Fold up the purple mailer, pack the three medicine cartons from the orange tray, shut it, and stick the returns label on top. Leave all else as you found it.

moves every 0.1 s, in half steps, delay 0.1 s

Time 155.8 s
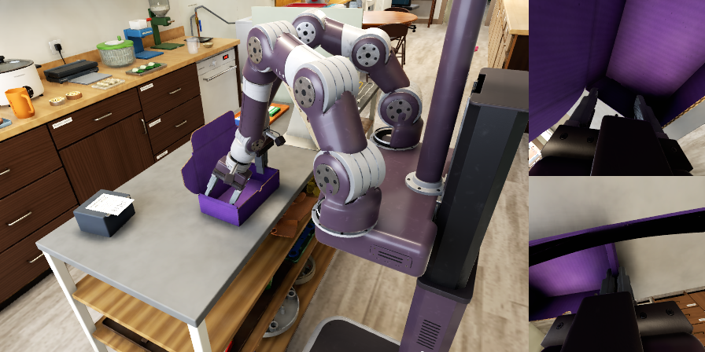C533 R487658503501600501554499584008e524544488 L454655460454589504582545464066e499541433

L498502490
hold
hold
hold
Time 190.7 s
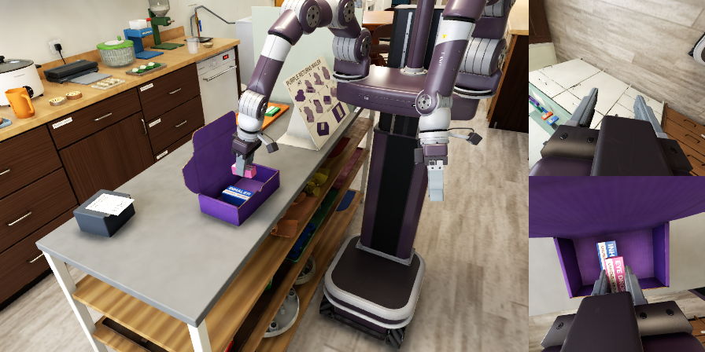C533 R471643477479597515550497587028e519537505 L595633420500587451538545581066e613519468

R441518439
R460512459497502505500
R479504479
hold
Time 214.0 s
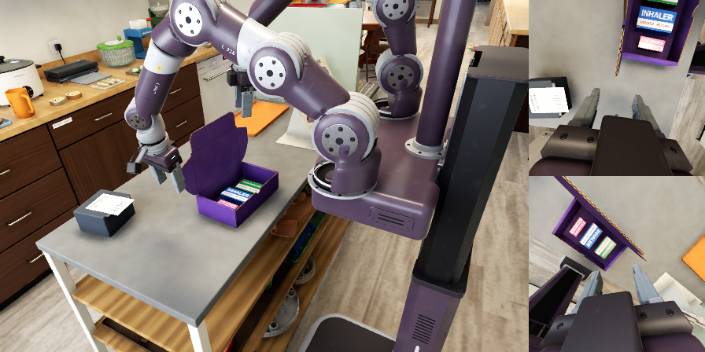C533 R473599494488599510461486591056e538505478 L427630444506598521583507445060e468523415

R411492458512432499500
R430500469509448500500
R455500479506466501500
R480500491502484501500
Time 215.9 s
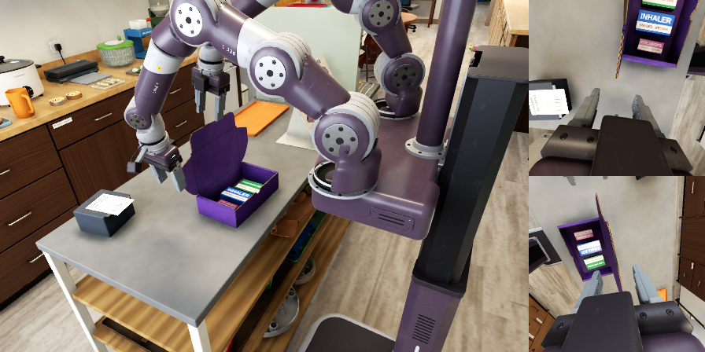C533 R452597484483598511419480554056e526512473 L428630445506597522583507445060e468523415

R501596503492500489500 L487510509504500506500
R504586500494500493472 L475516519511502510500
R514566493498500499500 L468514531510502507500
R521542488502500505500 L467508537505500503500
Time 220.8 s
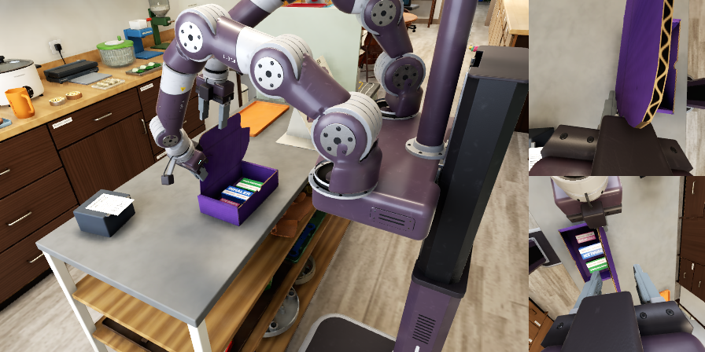C533 R454600483481597512419477554058e526512473 L443638467518586548583513445007e467531422

R460496528
R463518527499500497500
R476542517496500494500
R503548499496500494500
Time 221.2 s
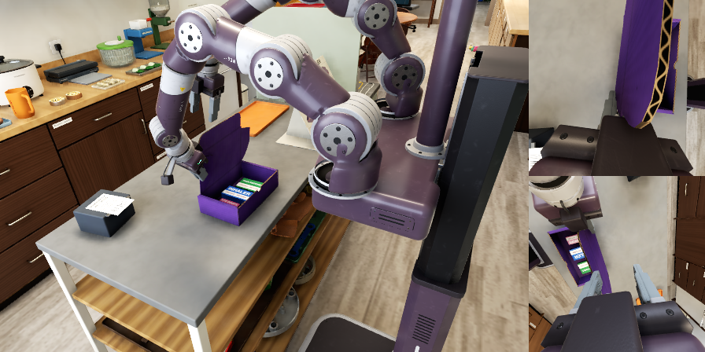C533 R447599488481597513419477554058e521517475 L443638467518586548582513445007e467531422

R531532481495500496500
R546518473495500496500
R547518471494500493500
R541530475495500491500
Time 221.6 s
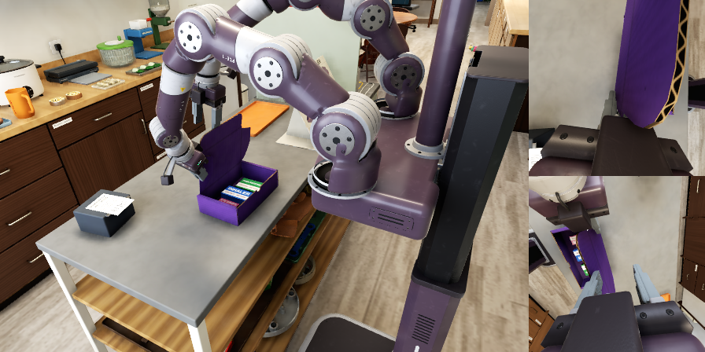C533 R450606486485598510418482554057e520518475 L443638467517585549582515445007e467531422

R534544481
R528556487
R520566494
R505558503500500500497
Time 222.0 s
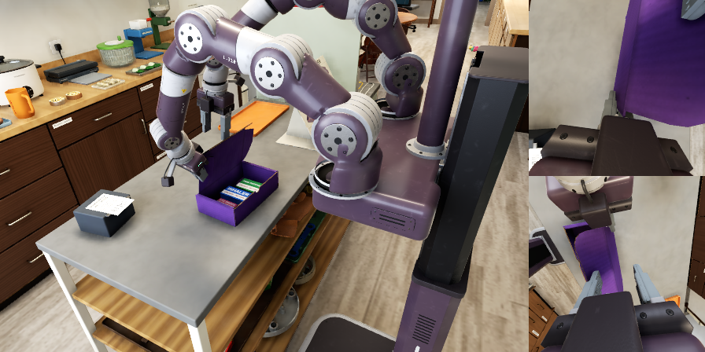C533 R456613481488599508417486555058e521519473 L443639467517585549582515445007e467531422

R497548507
R493538510502500501494
R493534510
R497524505502500501468
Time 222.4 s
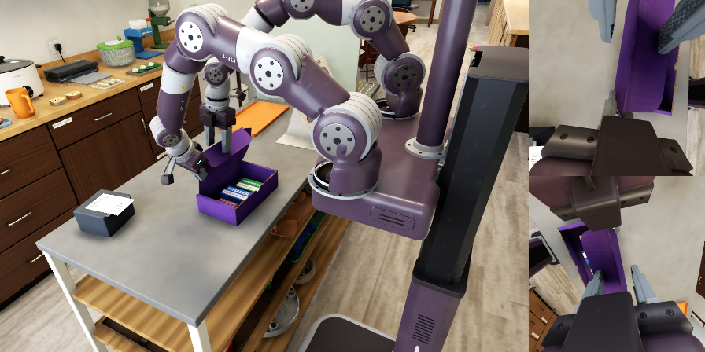C533 R456622482489599507418487555050e517524474 L443639467517586548583514446007e467531422

R506514501
R507504499
hold
hold
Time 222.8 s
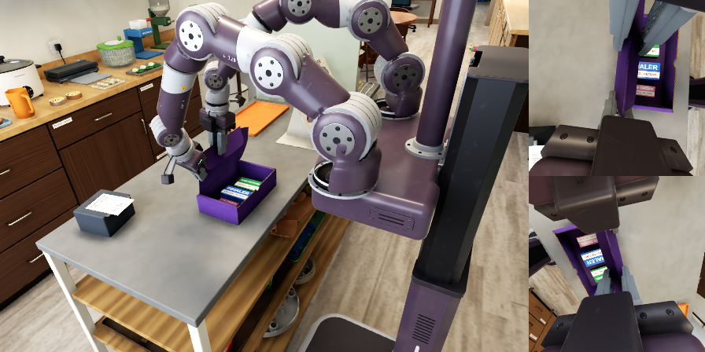C533 R455625482489599508417486555019e516526474 L443639467516587547583514446007e468531422

hold
R504502500500500500533
hold
R502502501
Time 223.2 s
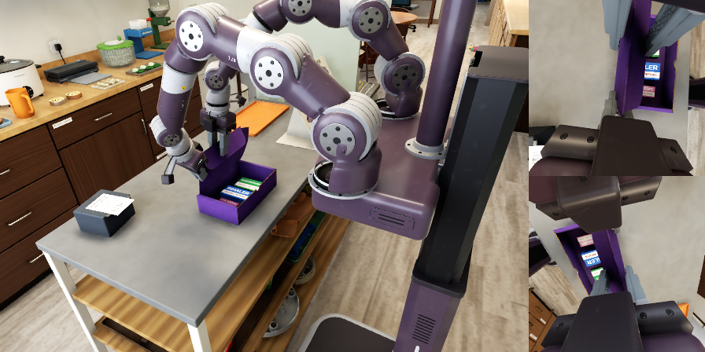C533 R456625482489599508417487555046e516526474 L443639467517587547583514446007e468531422

hold
R507478503
R514436509
R524422534498500504504
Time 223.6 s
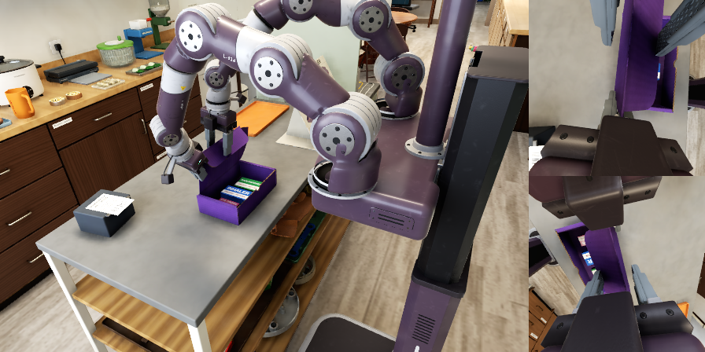C533 R456622482489599508417487555052e517525474 L443638467517587547583514446007e468531422

R540442565496500509500
R546466595492498512504 L504500500
R546478613490498511500
R538486620487498509500
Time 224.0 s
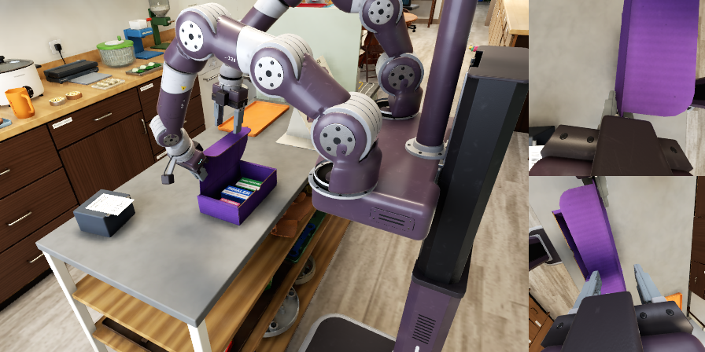C533 R464612498482598503418483554060e527514481 L443638467517587547583514446007e468531422

R528494624485498508500
R517520612485498508500
R507556588486498507500
R502586556488498506500
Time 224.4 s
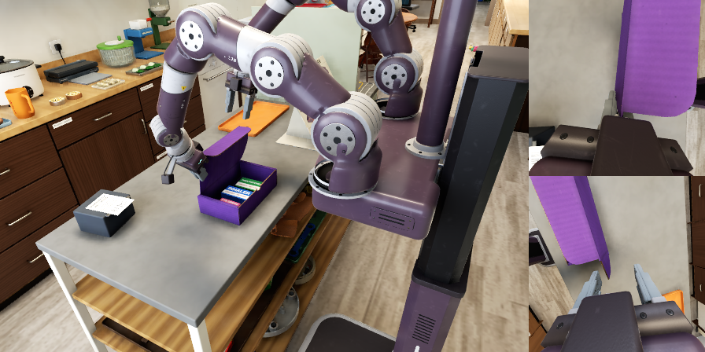C533 R469614522476597491418485555060e531516497 L443638467517587547583514445007e468531422

R497600530491498505500
R502588505491500505500
R501498498500500500500 L501500498
R495494502505498498500 L499500497
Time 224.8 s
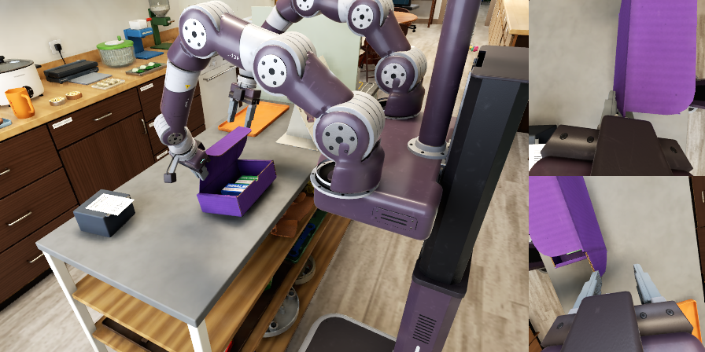C533 R470625527474595481418489556060e527528507 L444638468513587548583517447007e468530423

hold
hold
hold
R504494495
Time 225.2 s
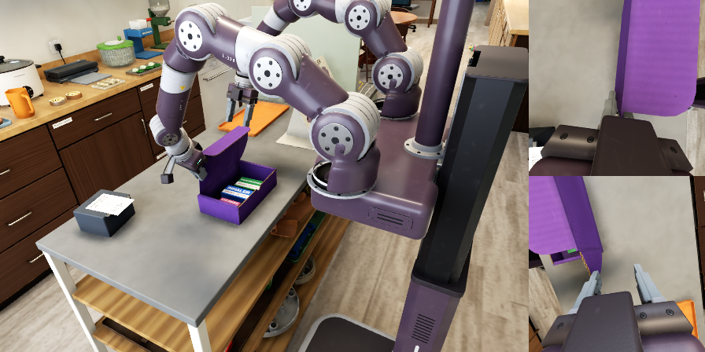C533 R467624529474595483417487555060e527527507 L443638468517586547583513445007e468531422

R505492494 L505498498
R506488492504502500500 L504502497
R507484490506502501500 L504502495499500502500
R510480489507502499500
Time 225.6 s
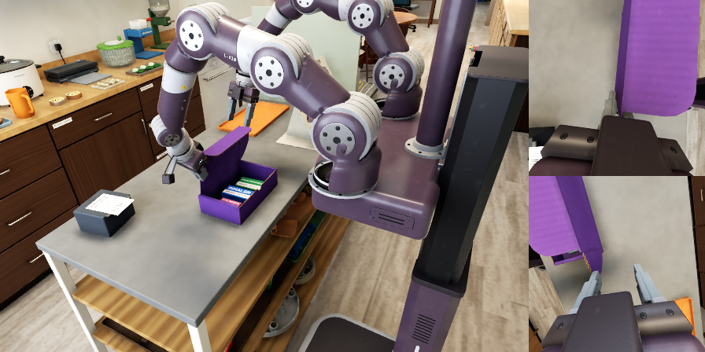C533 R468622527474595486418485555060e528525505 L444638467517587547583514445007e468531422

R508496493
R503526499500500500500
R498548504496498503500
R497560505496498503500
